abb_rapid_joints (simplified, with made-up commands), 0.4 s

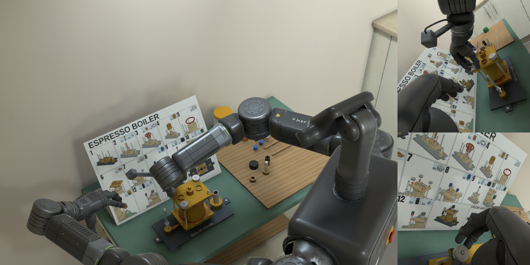R joints 89 2 -97 72 58 -106 127, 544 -26 154, 2 -3 -100, 52 -85 3, 22, tips 14 29 124, 24 65 125, 6 65 126, -10 43 56, -22 42 51. L joints 78 22 -45 31 103 -98 -88, 597 196 208, -4 -28 -96, 10 95 -28, 96, tips 15 12 123, 21 -106 124, 4 -106 125, -13 -107 122, -28 -104 102. Torso joints 291. Base. Camera -147 727 1281, 45 -60 -66, -83 -56 -6
T_ROB_R: MoveAbsJ [88.8,2.3,-96.8,72.2,57.9,-106.5,126.6], v10, fine, tool0;
T_ROB_R: g_MoveTo 21.7;
T_ROB_R: Set_thumb [13.6,28.6,124.0];
T_ROB_R: Set_index [23.9,65.4,125.2];
T_ROB_R: Set_middle [5.7,65.3,125.8];
T_ROB_R: Set_ring [-9.8,42.9,56.0];
T_ROB_R: Set_little [-21.8,41.8,51.1];
T_ROB_L: MoveAbsJ [77.8,22.3,-45.0,30.8,103.1,-98.5,-87.6], v10, fine, tool0;
T_ROB_L: g_MoveTo 96.0;
T_ROB_L: Set_thumb [15.0,12.0,123.1];
T_ROB_L: Set_index [21.1,-105.7,124.2];
T_ROB_L: Set_middle [4.0,-106.2,125.3];
T_ROB_L: Set_ring [-12.5,-106.9,121.5];
T_ROB_L: Set_little [-28.1,-104.4,102.2];
Set_torso [291.2];
Set_base [0.0,0.0,0.0];

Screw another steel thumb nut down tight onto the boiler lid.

T_ROB_R: MoveAbsJ [91.5,20.2,-100.4,96.0,48.3,-76.2,90.0], v300, fine, tool0;
T_ROB_R: g_MoveTo 26.1;
T_ROB_R: Set_thumb [14.1,26.0,124.0];
T_ROB_R: Set_index [23.9,66.6,125.2];
T_ROB_R: Set_middle [5.6,67.1,125.2];
T_ROB_R: Set_ring [-9.8,42.4,58.0];
T_ROB_R: Set_little [-21.8,41.3,53.1];
T_ROB_L: MoveAbsJ [77.7,22.4,-45.0,31.0,103.1,-98.5,-87.5], v10, fine, tool0;
